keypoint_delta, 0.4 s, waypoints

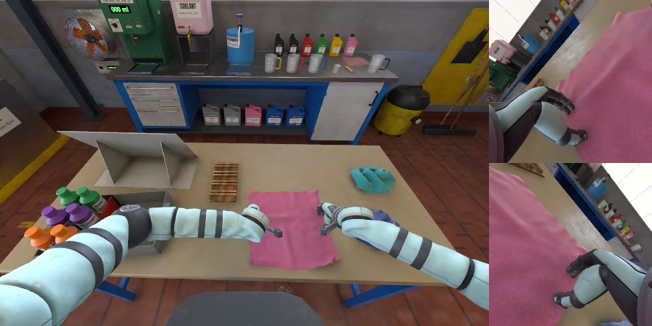R 287 642 323, 1 100 0, -1 0 100, 40, tips 13 13 105, 18 66 105, 3 66 105. L 34 642 318, 0 100 0, -1 0 -100, 40, tips 12 -13 104, 18 -65 105, 3 -66 105. Base. Head 0 45. Camera 1505, 0 72 69, 100 0 0

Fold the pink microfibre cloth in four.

R500503501500500539500500459t504537488i499476494m500486497 L500503501500500538499500459t504464488i499524494m500514497 B500500500
